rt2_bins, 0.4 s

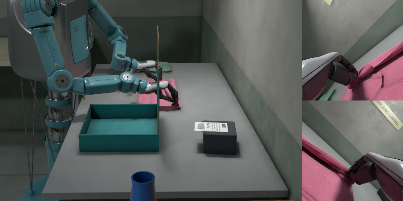R 565 -77 31, 58 12 -80, 79 16 60, 0, tips 14 52 120, 22 50 124, 5 56 126. L 452 193 46, 49 29 -82, -70 -42 -57, 0, tips 14 -45 122, 21 -54 125, 5 -54 125. Base. Camera 819 -1784 681, -19 92 -35, 98 20 -1

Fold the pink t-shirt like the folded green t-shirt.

0 127 127 127 129 125 128 255 128 128 128 128 128 128 128 128 128 125 127 125 131 125 130 254 128 128 128 128 128 128 128 129 128 128 128 128
